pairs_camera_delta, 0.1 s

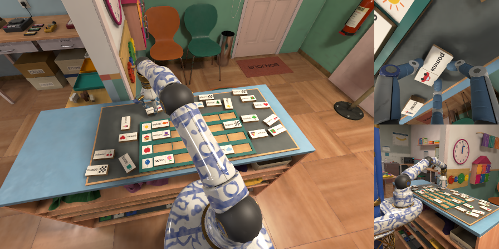R -185 -92 875, -1 62 78, -44 -71 56, 47, tips 0 -36 147, 24 17 145, -23 16 145. Base. Camera 663, 0 -62 -79

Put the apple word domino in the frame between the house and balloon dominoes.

position x=+0 y=-8 z=-12 grip=-15 thumb thumb_x=+0 thumb_y=+14 thumb_z=-4 index index_x=-8 index_y=-7 index_z=-3 middle middle_x=+8 middle_y=-8 middle_z=-3 | base forward=+0 left=+0 turn_left=+0.0
